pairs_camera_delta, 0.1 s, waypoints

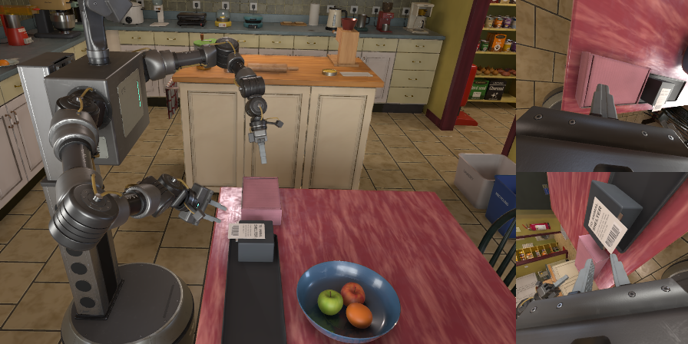R -119 128 1191, 63 36 68, -43 90 -8, 30. L 23 -44 1508, 15 99 7, 2 7 -100, 0. Base. Camera 832, 3 -88 -48

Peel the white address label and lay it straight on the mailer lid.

R: position x=-6 y=+19 z=-35 rotation rx=+11.6 ry=+8.6 rz=+3.0 | L: position x=+1 y=+1 z=+0 | base forward=+0 left=+0 turn_left=+0.0
